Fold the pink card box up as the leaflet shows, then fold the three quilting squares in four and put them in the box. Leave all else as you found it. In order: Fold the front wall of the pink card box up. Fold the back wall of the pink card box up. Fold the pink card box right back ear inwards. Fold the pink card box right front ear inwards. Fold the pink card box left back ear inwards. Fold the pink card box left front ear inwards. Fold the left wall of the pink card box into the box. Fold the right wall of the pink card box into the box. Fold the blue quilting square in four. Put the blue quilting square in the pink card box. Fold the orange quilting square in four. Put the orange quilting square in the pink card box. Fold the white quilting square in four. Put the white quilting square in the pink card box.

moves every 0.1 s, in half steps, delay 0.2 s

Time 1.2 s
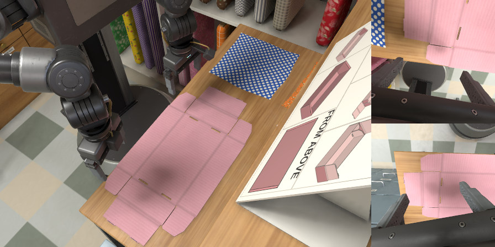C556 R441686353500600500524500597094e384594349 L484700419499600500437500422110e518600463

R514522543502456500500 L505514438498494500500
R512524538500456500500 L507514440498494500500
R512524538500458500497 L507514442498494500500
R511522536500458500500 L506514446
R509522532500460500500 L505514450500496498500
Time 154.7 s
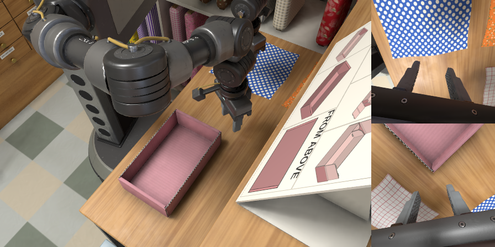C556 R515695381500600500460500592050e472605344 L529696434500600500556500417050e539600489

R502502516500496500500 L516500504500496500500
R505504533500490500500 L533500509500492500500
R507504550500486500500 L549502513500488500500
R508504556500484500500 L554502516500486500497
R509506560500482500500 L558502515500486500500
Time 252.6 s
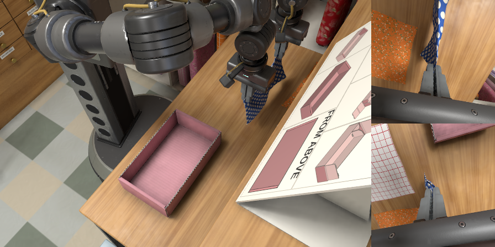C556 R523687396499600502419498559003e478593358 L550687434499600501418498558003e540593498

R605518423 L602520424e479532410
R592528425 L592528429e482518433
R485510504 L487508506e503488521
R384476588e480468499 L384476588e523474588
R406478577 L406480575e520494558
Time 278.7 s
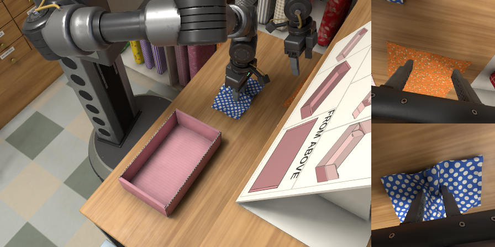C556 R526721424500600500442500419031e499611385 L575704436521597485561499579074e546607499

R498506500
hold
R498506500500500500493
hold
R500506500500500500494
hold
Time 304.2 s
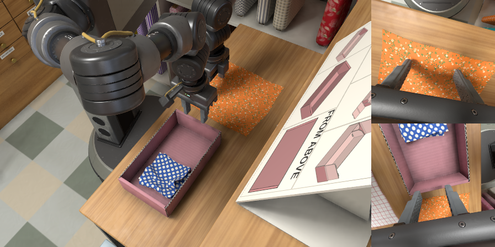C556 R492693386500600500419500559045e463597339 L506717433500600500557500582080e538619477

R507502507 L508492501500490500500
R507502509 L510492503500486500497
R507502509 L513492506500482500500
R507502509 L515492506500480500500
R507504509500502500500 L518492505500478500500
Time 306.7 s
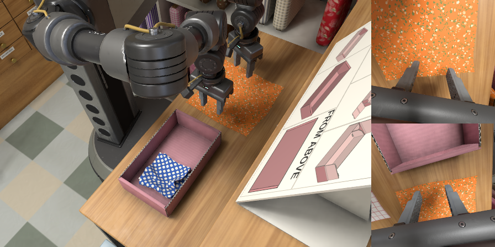C556 R504705400500600500421500561045e480605352 L531710441500600500442500581052e547615495

R510516514 L519498507500474500500
R508514511 L517498507500476500500
R508512511 L516496504500478500500
R507508509 L512496504500480500500
R507508507 L510498503500484500497
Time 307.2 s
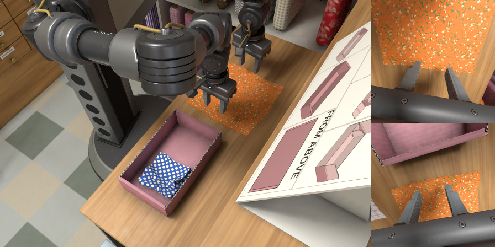C556 R506708403500600500421500561045e484608355 L535710443500600500426500567047e548616497

R503504505 L506500503
L504500503500496500500
hold
L500498500
hold
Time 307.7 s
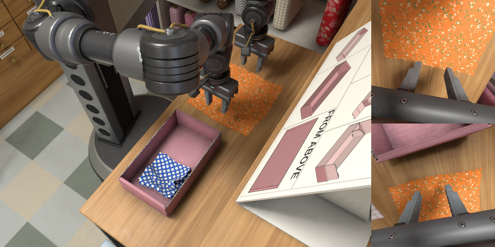C556 R507709404500600500421500561045e485609356 L537710444500600500421500561044e548616498

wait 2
R500512500 L500512500
R500522500 L500524502
R498534498 L500534502
R498536498 L502536502
R498536498e508522503 L502534500
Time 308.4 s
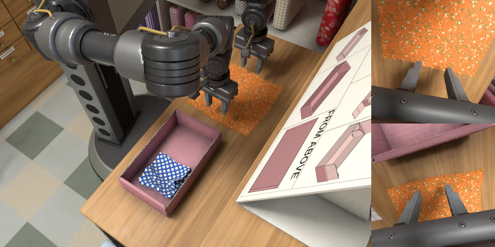C556 R507713404500600500421500561045e485612356 L537713444500600500421500561044e549619498

R500530500 L500530500
R500524500 L498526500
R500520500 L500520500
R500516500 L500516500
R500514500 L500514500
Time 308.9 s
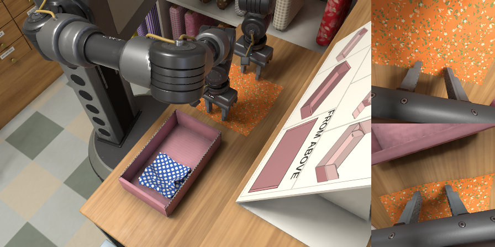C556 R507720404500600500421500561045e487617357 L537721444500600500421500561044e549624497

R500510500 L500512500
R500508500 L500508500
R500506500 L500510500
hold
R500506500500500502494 L500510500500500500495
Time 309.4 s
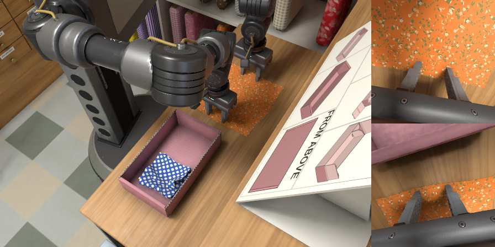C556 R507722404500600500421500561045e487619357 L537722444500600500421500561044e549625497

hold
L500510502
hold
R500506498500500500494 L502510500500500500494
hold
hold
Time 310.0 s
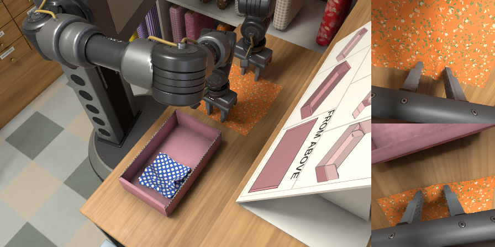C556 R507722404500600500421500561034e488619357 L537722444500600500421500561035e549626497

hold
R500506498500500500494 L502510500500500500494
hold
hold
hold
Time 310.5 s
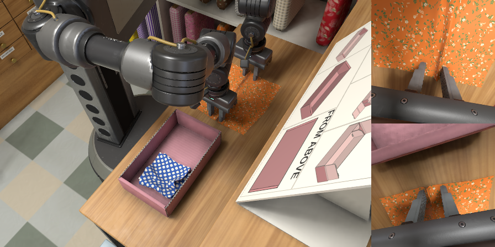C556 R507722404500600500421500561028e487619357 L537722444500600500421500561029e549625496

R500506498500500500495 L502510500500500500493
hold
R502506498
hold
R502506498500500502493 L502510500498500500494
R500506498
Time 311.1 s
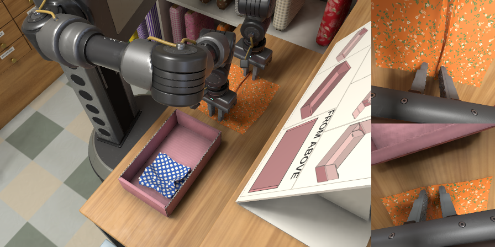C556 R507722404500600500421500561023e487619357 L537722444501600501421500561022e549625496

R500506500
L500510500
hold
R500506500500500500494 L502510500500500500494
R500506498
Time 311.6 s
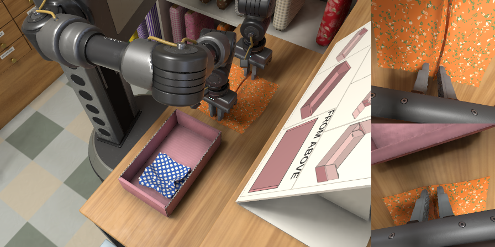C556 R507722404500600500421500561017e488619357 L537722444501600500421501561017e549625497

hold
hold
R502506498500500500497 L504510501500500500495
R500506498500500500497 L502510500
R500506498500500500497
hold
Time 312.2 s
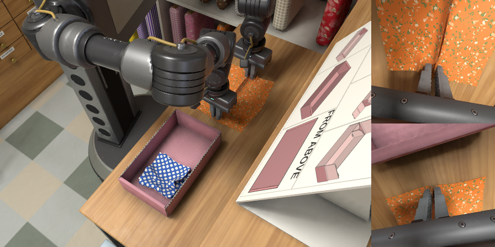C556 R507722404500600500421500561007e487619357 L537722444500600500421500561009e549626497

R500506498500500502505
R500506498500500502495
hold
hold
hold
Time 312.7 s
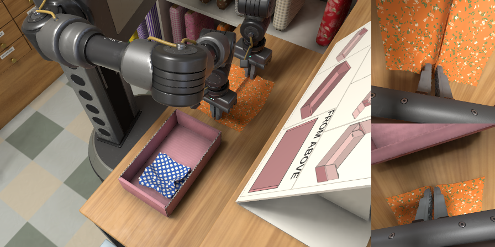C556 R507722404500600500421500561003e487619357 L537722444501600500421500561009e549626497

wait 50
R500500498 L502502500
R503492496 L504494501e500488502
R503484496 L504486499
R502476498 L502478500
R500472500 L498474500500500500495
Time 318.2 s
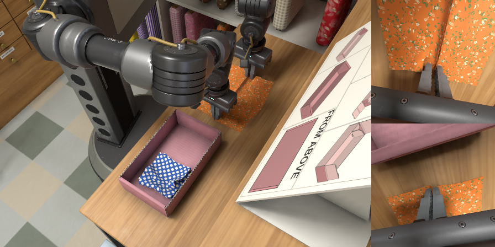C556 R507721404500600500421500561003e487618357 L537721444500600500421500561005e549624497

R500472500 L500472500
R502474498 L502472500500498500500
R502474498500498500500 L502474500
R504472499 L502472498
R504472499 L502472498
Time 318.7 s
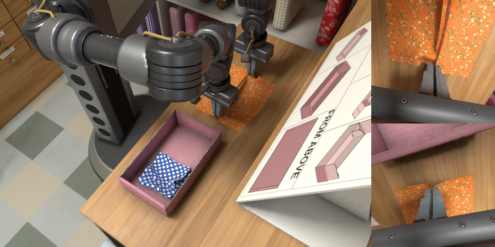C556 R508714404500600500420500561003e486613356 L538714444500600500420500560002e549619498

R505472497 L504472499
R505472497e492474501 L505472497
R509470495e490472499 L507470495500498500500
R509470495500498500500e491472503 L507468495
R511470494 L509470495
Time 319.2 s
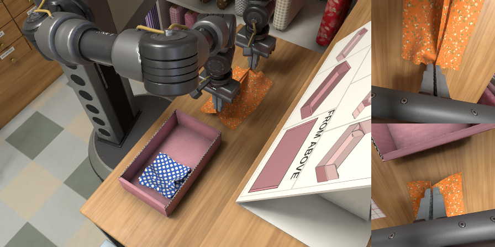C556 R509707403500600500420500560003e484607356 L539707443501600500420500560002e548615498

R509470493 L509472495
R511472494 L509472493e492472499
R511472494 L509472493e490466499
R511474494 L511474494500498500500e488466496
R511474492500498500500 L511476494e489470494
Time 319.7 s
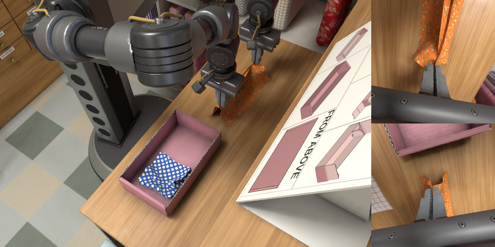C556 R511701401500600500420500559003e481602356 L541701442500600500420500559002e546609498

R514476490 L513476492e490476497
R516478490 L513476492e493482495
R518480489 L516478490e493486495
R520478487 L518478489
R520480487 L520482487500498500500
